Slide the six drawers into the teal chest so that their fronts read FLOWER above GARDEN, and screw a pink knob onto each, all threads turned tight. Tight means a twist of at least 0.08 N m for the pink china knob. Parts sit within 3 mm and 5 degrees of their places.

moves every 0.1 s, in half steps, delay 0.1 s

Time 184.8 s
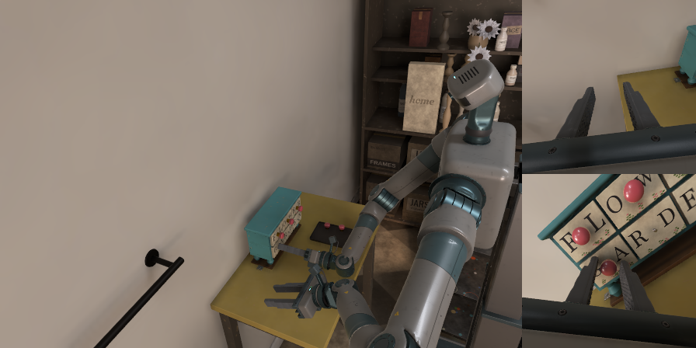C532 R489776547412500548542546578037e599746577 L481741456421543544549500587048e545672352

R504498502641500424500
R504498502641500426500e448452507
R502496501641500426500
R502496501641500426500
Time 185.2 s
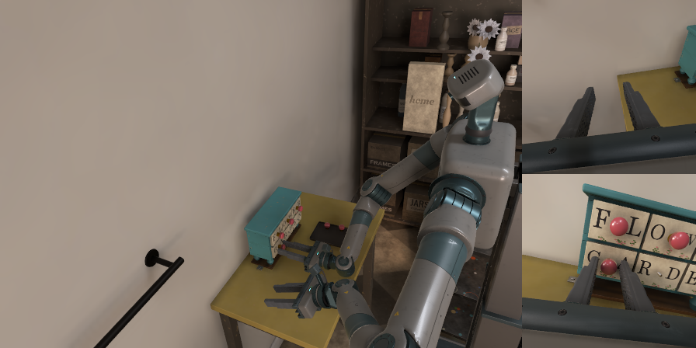C532 R489776547412500548546471584037e591738579 L481741456421543544549500587048e545672352

R502498501641500424500e445444493
R502498501641500424500
R501496503641500424500
R503498503641502426500
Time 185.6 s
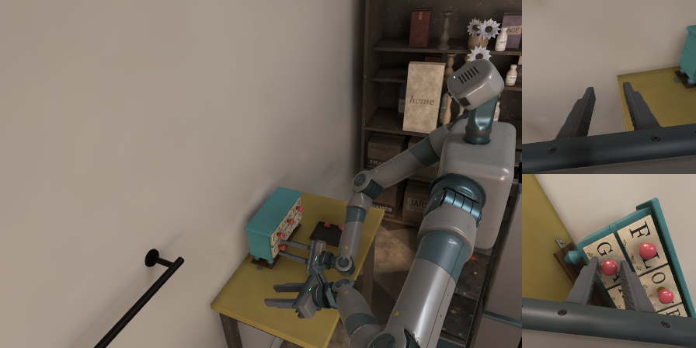C532 R489776547412500547513404524037e582729578 L481741456421543544549500587048e545671352

R504496502635502430500e446442474
R503496503598502449500
R502496501549500475481
R501498503478500511500
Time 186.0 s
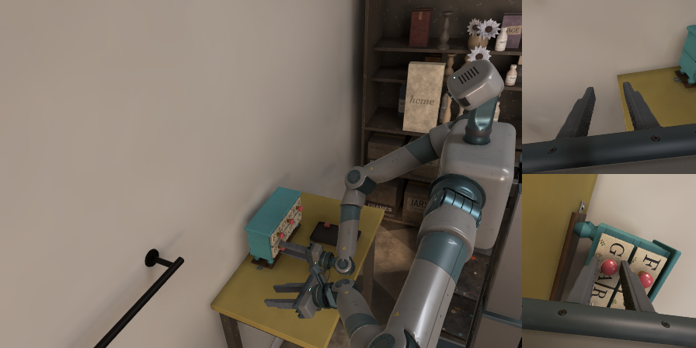C532 R489776547412499548487404475032e575722575 L481741456421543544549500587048e545672352

R501498503421500539500
R501498503383500560500
R501498503365500570500
R501498503362500573492e552556510
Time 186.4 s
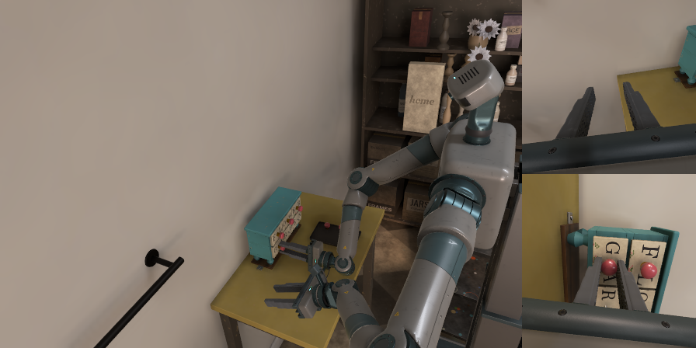C532 R489776547412500548514404525025e581728578 L481741456421543544549500587048e545672352

R501498503361500575500
R501498503361500575500
R501498503359500574500e550550499
R501498503359500574500
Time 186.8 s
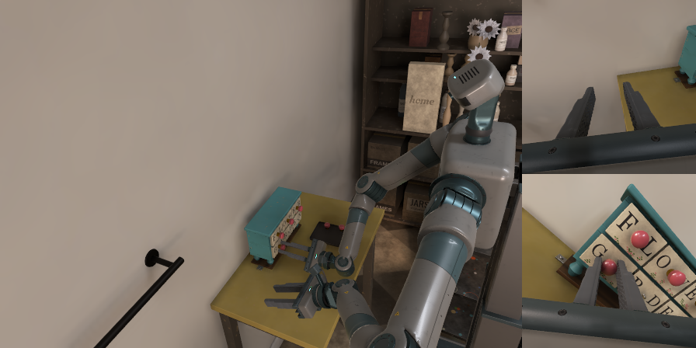C532 R489776547412500548546471584025e590737579 L481741456421543544549500587048e545672352

R501498503359500574500
R501498503361500575500e546544488
R501498503361500575500
R501498503361500575500
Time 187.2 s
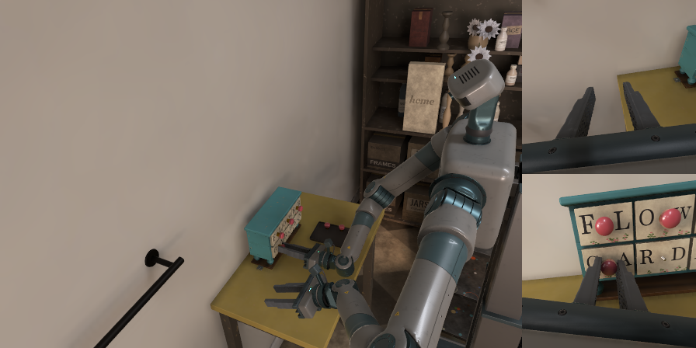C532 R489776547412500548542546578025e598745577 L481741456421543544549500587048e545672352

R501498503362500573500e540536482
R501498503373500567500
R501498503386500562500
R501498503396500555500e525522482
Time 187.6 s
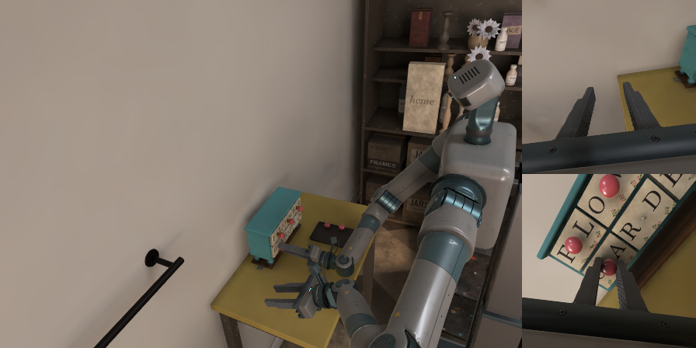C532 R489776547412500548513596525025e604750574 L481741456421543544549500587048e545672352

R501500503401500552500
R503500503402500551500
R503500503407500548500
R503500503432500535500e512510487
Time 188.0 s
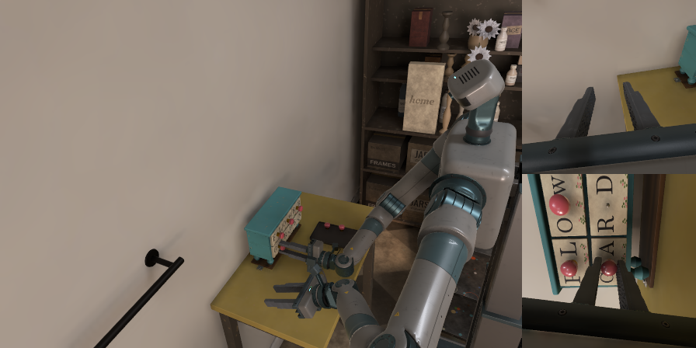C532 R489776548412500548482593467025e609754572 L481741456421543544549500587048e545672353

R502500501459500520500
hold
hold
hold
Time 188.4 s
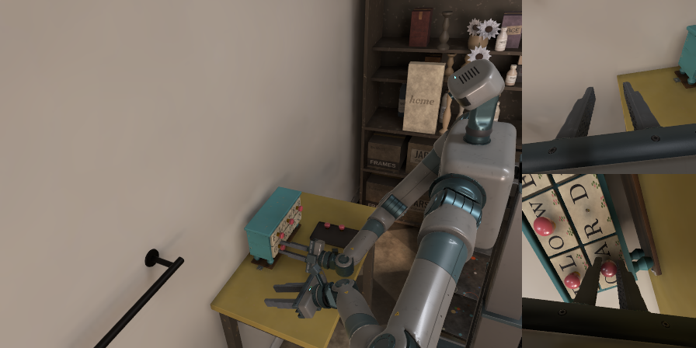C532 R489776548412500548477588458025e609754571 L481741456421543544549500587048e545672353

hold
R502498501497500501517
hold
hold
hold
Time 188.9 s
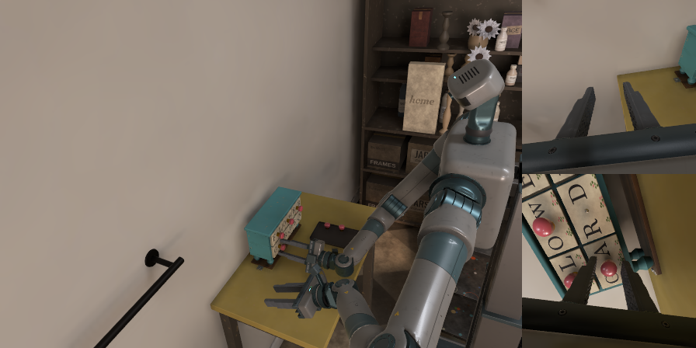C532 R489776548412500548477587457042e609754571 L481741456421543544549500587048e545672353

R506498500501500498500
R509498499502500496500
R523502507505498483500
R544506518508494464500
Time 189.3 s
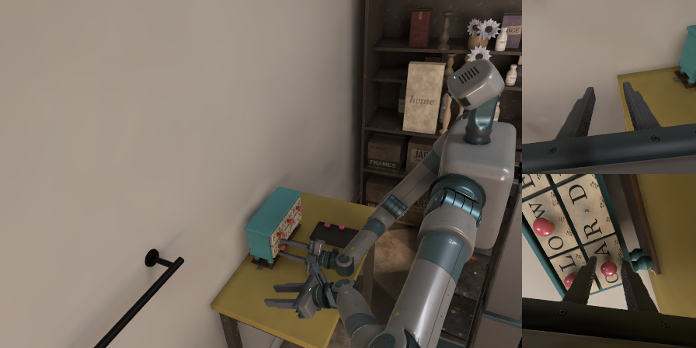C532 R490776547412502548479588457042e610754572 L481741456421543544549500587048e545672352

R570510535513488441506
R593512549517478421500e546476627
R607512556520468409500e535452648
R613510561522458403500e518428656
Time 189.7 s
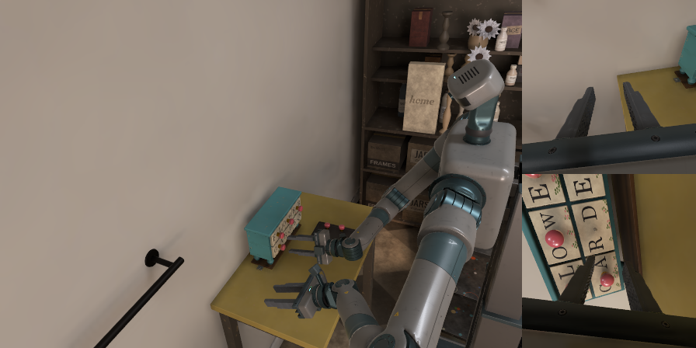C532 R502778554415532541517592464048e617752589 L481741456421543544549500587048e545672353

R616508560522452403500e507410652
R618506561522446403500e497394646
R619504564521440405500e492382635
R624502568521436407500e494374627
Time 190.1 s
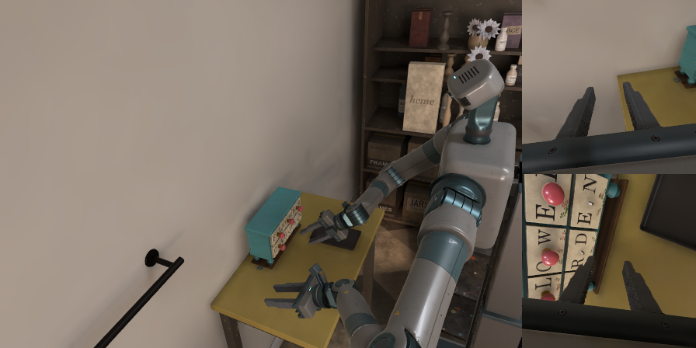C532 R520780564433570525569571487048e619737613 L481741456421543544549500587048e545672352

R628502574516432409500
R632502580510428411500
R634506585504426415500
R633508587498426419500
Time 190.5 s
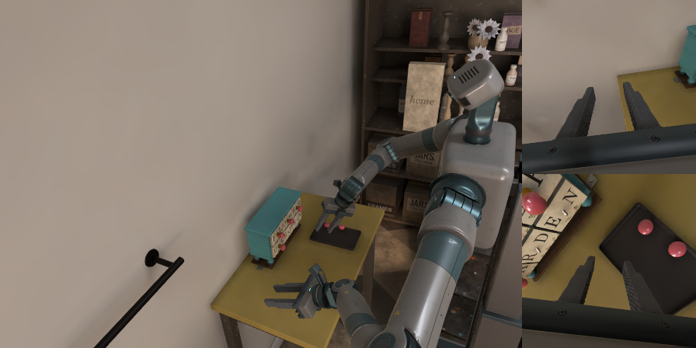C532 R541781576466593512592530524048e620717631 L481741456421543544549500587048e545671352

R617512578493436432500
R590512560489450448500
R558512539490466466500
R530508523493480480500
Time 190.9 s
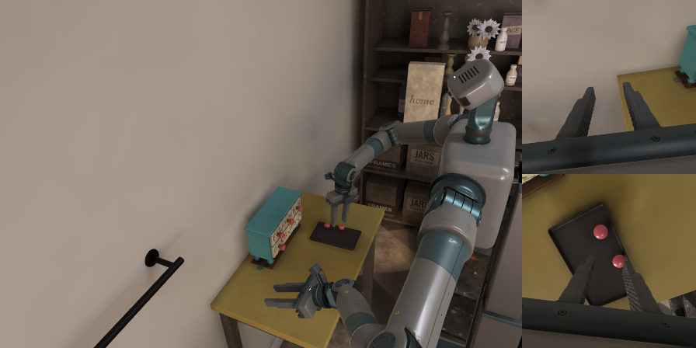C532 R556783586495600502585503552048e625706639 L481741456421543544549500587048e545671352

R513506510
hold
hold
hold
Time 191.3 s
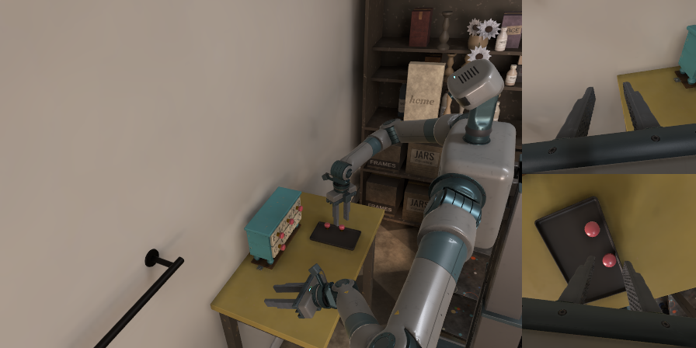C532 R558784587500600500583500556048e625706639 L481741456421543544549500587048e545671352

R504516502
R506534500
R506548500
R504548500
R502538501
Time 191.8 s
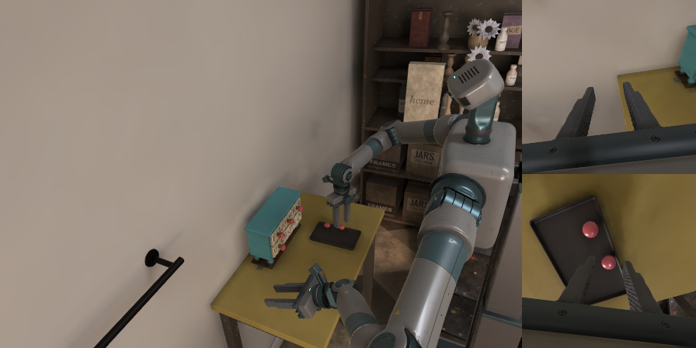C532 R558789587500600500583500556048e626709638 L481741456421543544549500587048e545671352

R502524501500500500500
hold
R504504502500500500470
hold
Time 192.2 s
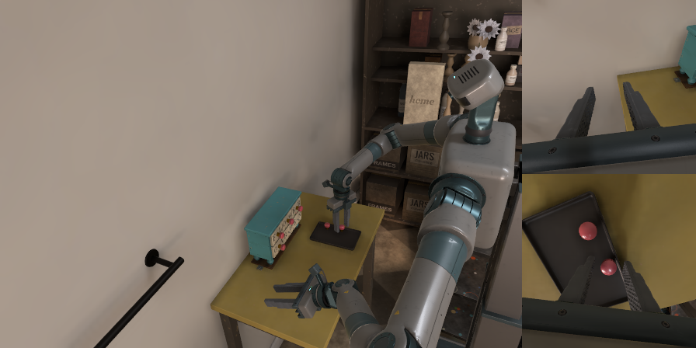C532 R558793587500600500583500556048e626710637 L481741456421543544549500587048e545671352

hold
hold
hold
R503494499502492501492
R501486498502480505500
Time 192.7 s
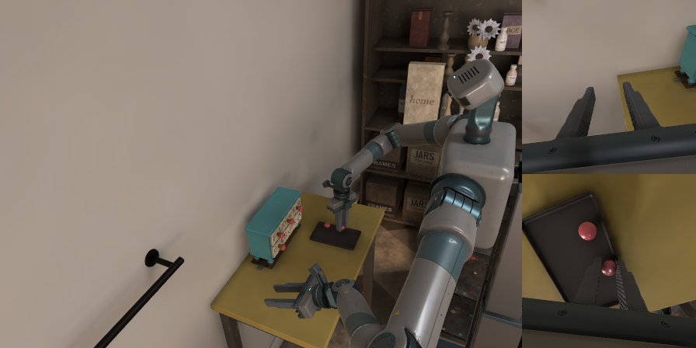C532 R558793587500600500583500556025e626710637 L481741456421543544549500587048e545671352

R493476497507458514500
R486470497512438524500
R476468490519420534500
R465468486526412541500
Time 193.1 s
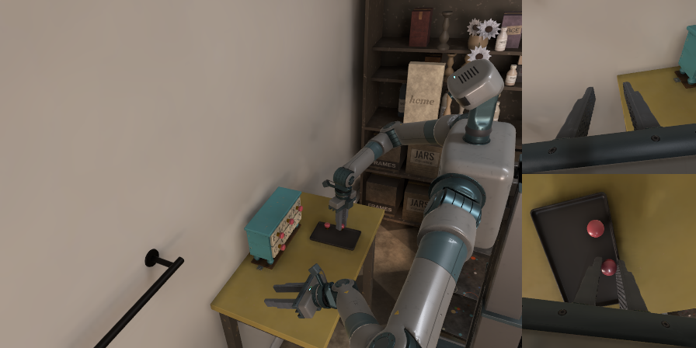C532 R556789587489599504563504578025e627707639 L481741456421543544549500587048e545671352

R456472482534408544500
R447474476542410545500
R440478471550412546500
R436480467556416547500
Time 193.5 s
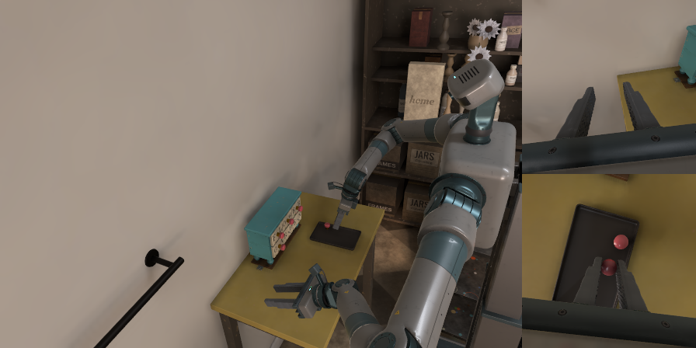C532 R548786583461591513517493598025e626706639 L481741456421543544549500587048e545671352

R430482465564422544500
R426482463571428542500
R421482461579436539500
R417482460586444537500
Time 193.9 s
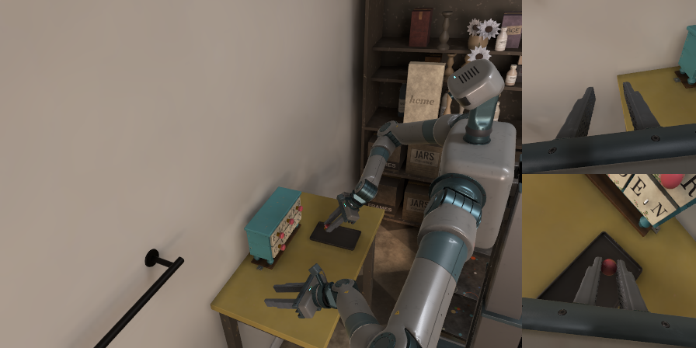C532 R538784579437575521485462591025e619710634 L481741456421543544549500587048e545671352

R415480459593452536500
R415480459597460531500
R415478459602468526500
R416478462605478523500
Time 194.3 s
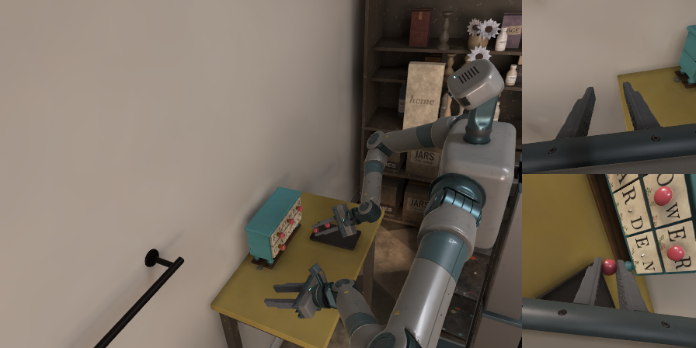C532 R522781572417543535476415547025e603715621 L481741456421544544549500587048e545671352

R419476465605486519500
R425474467600494515500
R437474474586498511500
R451478482568502508500
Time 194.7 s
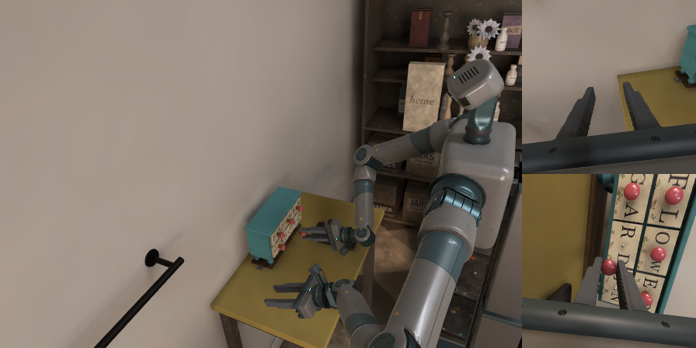C532 R509778567412512546482402492025e587719601 L481741456421544544549500587048e545671352

R469484492545502506500
R484490498527502502500
hold
hold
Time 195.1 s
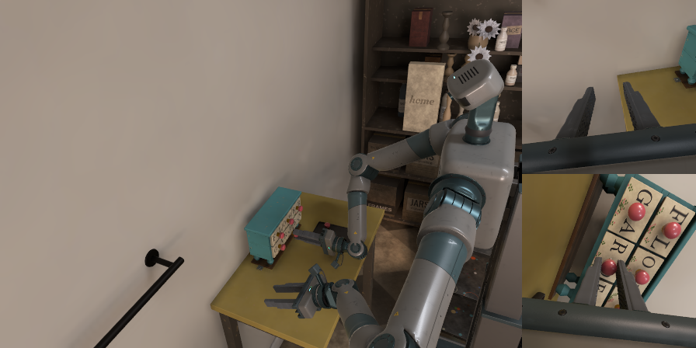C532 R505776565412501548484405473025e583720594 L481741456421543544549500587048e545672352

hold
hold
R500498500
R498498499
R496498500502500501500
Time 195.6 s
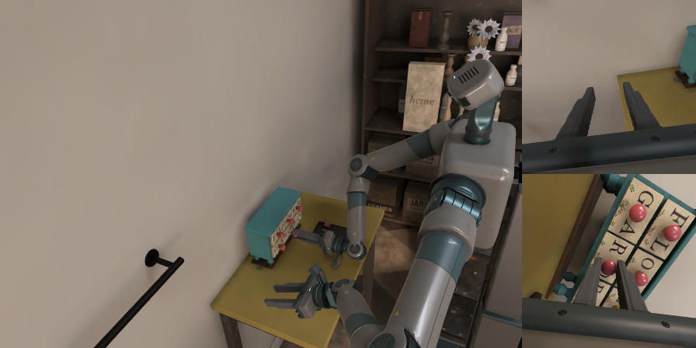C532 R504776565412500548484405472025e583720594 L481741456421543544549500587048e545671352

R492498503
R491498507
R490498509
R490498509
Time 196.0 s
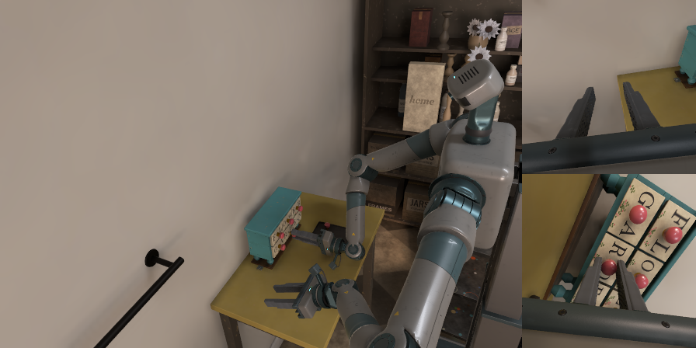C532 R502776566412500548484406471025e582720594 L481741456421543544549500587048e545671352

R493498506
hold
hold
R499498502456500523500
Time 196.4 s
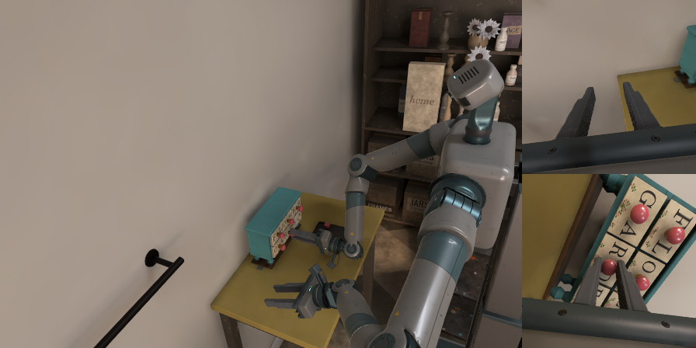C532 R501776567412500548484406471025e582719594 L481741456421543544549500587048e545671352

R499496502412500546500
R499496502376500566500e554552522
R501496503364500574500
R501496503359500574500
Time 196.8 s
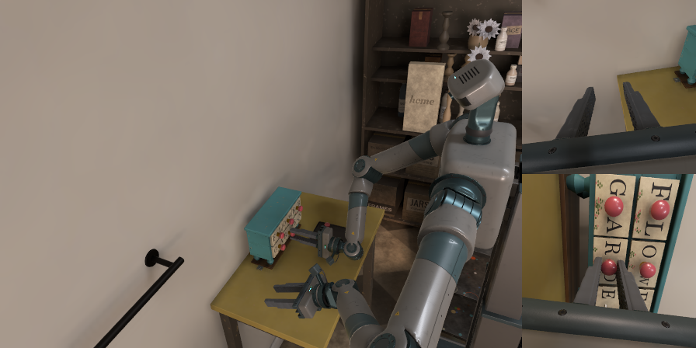C532 R501776566412500548514404525025e590726597 L481741456421543544549500587048e545672352

R501496503359500576500e563556510
R501496503359500576500
R500498504359500576500
R500498504359500576500e558550496
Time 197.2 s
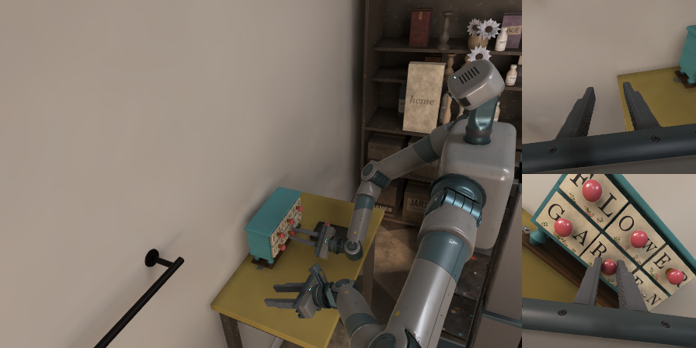C532 R501776567412500548544462581025e600736598 L481741456421543544549500587048e545672352

R500498504359500576500
R500498504359500576500
R500498504359500576500e550544484
R500498504359500574500
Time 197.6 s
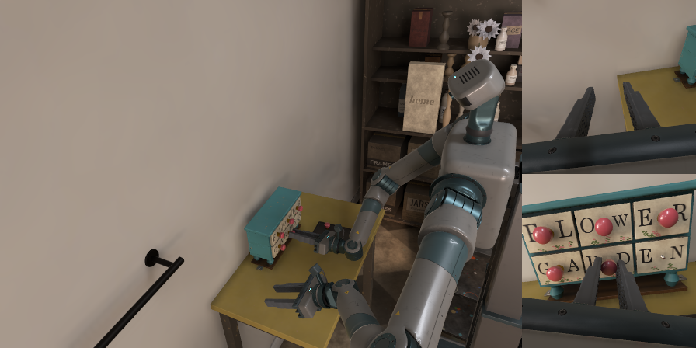C532 R501776567412500548539557572025e610744596 L481741456421543544549500587048e545672352

R500498504359500574500e543538479
R498498504359500574500
R499498502359500576500e540536471
R499500502359500576500
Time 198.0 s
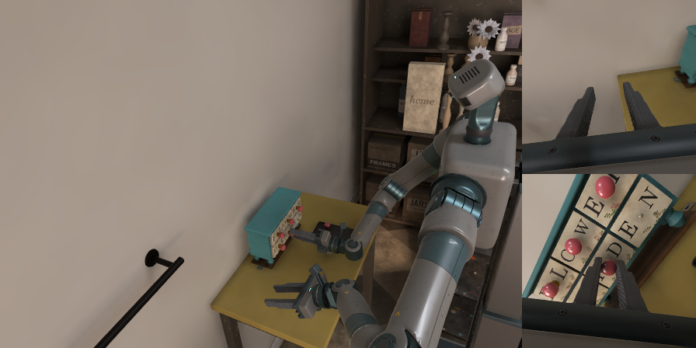C532 R501776567412500547503600507025e617750593 L481741456421543544549500587048e545672352

R499500502365500572500e534530471
R499498502401500552500
R499498502451500525512
R499498502520502489500
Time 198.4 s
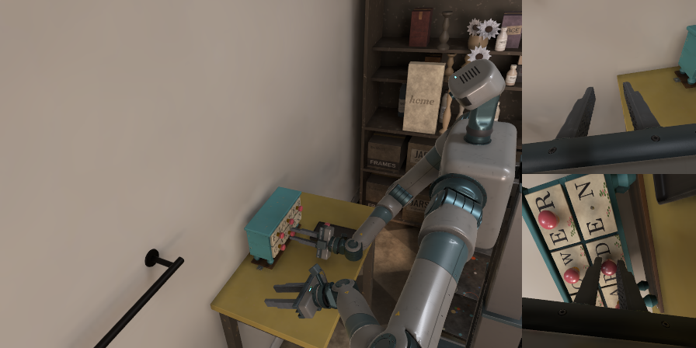C532 R501776567412499548477588459037e622754589 L481741456421543544549500587048e545672353

R500498500578502458500e473482513
R503498497618500438500
R504498500635500428500e454466527
R504498500641500426500
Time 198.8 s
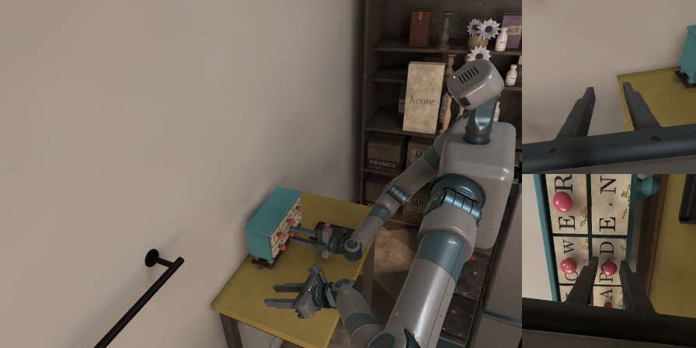C532 R501776567412500548504600509037e618751592 L481741456421543544549500587048e545672352

R502498501641500426500e448460522
R502498501641500426500
R502498501641502426500e446454517
R502498501641502424500
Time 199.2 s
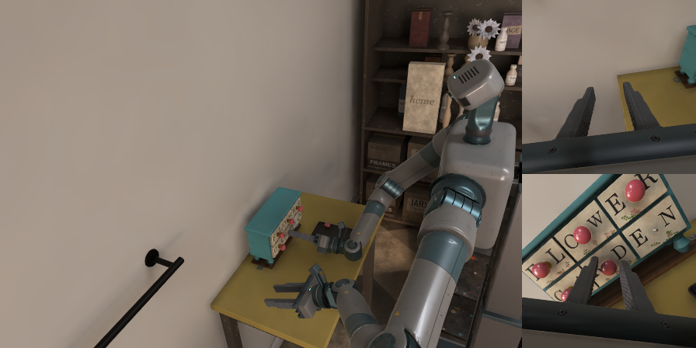C532 R501776567412499548539556573037e610744596 L481741456421543544549500587048e545672352

R502498501641502424500
R504498502641500424500e442450511
R504498502641500424500
R502496501641500424500
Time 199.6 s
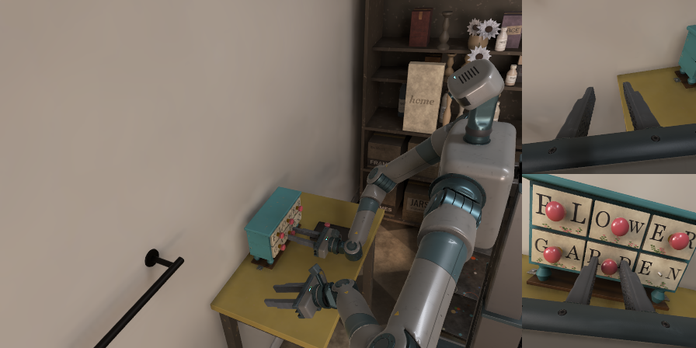C532 R501776567412500548546470584037e601737598 L481741456421543544549500587048e545672352

R502498501641500426500e435444495
R502498501641500426500
R503498503641502426500
R503498503641502424500e431438478
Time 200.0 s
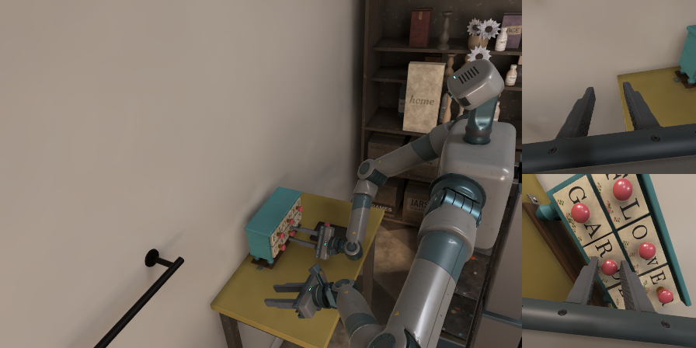C532 R501776567412499547518407533037e591728597 L481741456421543544549500587048e545672352

R503496503635502428500
R502496501597502447500
R502496501547502474481
R502498501478500511500
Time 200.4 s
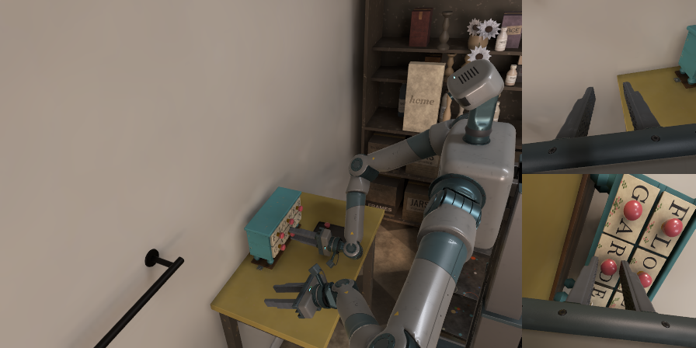C532 R501776567412500548486404474025e583720594 L481741456421543544549500587048e545672352

R501498503421500541500
R501498503382500562500
R501498503365500572492e560558516
R501498503361500575500
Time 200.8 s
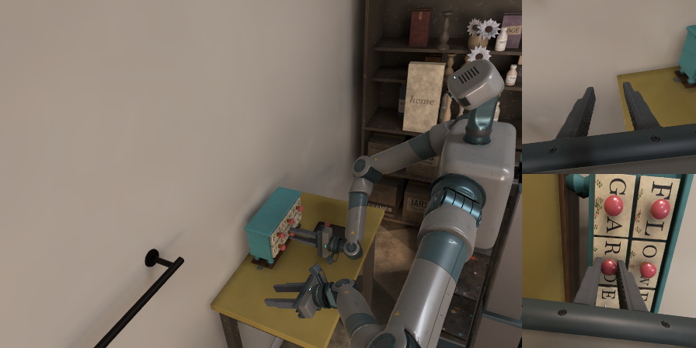C532 R501776567412500548514404525025e590727597 L481741456421543544549500587048e545671352

R501498503361500577500
R501498503359500576500e561556503
R501498503359500576500
R501498503359500576500
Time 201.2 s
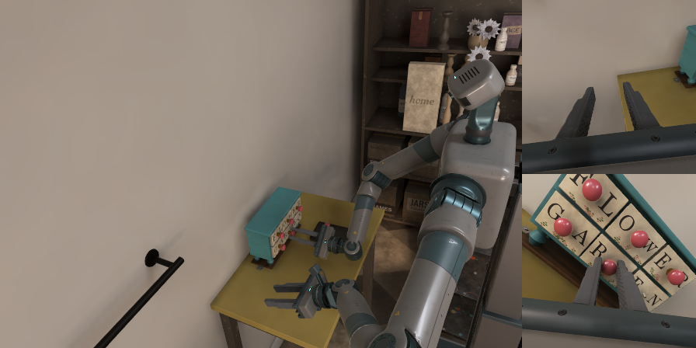C532 R501776567412500548546472584025e600736598 L481741456421543544549500587048e545672352

R501498503359500576500e554548490
R501498503359500574500
R501498503359500574500
R501498503359500576500e547542480
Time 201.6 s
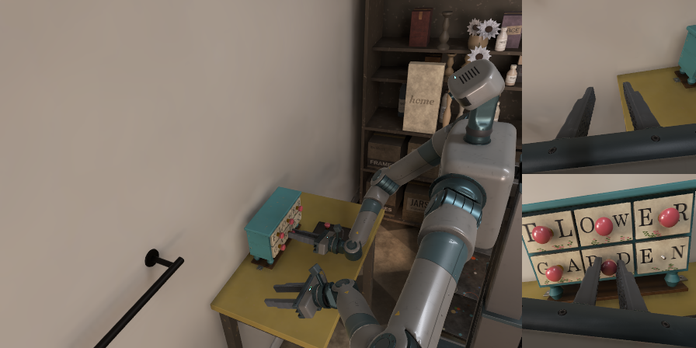C532 R501776567412500548539557572025e610744596 L481741456421543544549500587048e545672352

R501498503359500576500
R499498502359500576500e540536475
R499498502359500576500
R499498502359500576500e540532471
